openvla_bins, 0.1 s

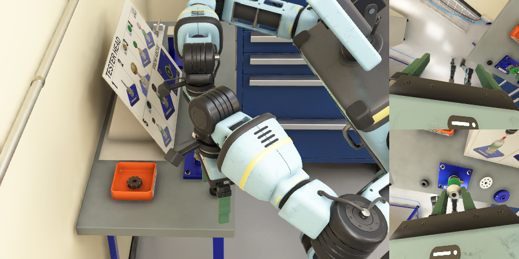R 16 2 1597, 3 79 61, -37 -56 74, 32. L 41 130 1269, 3 79 61, -24 -59 77, 110. Base. Camera 1091, -3 -79 -61

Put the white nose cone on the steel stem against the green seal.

128 129 129 128 116 119 51 128 128 128 128 128 128 255 128 128 128
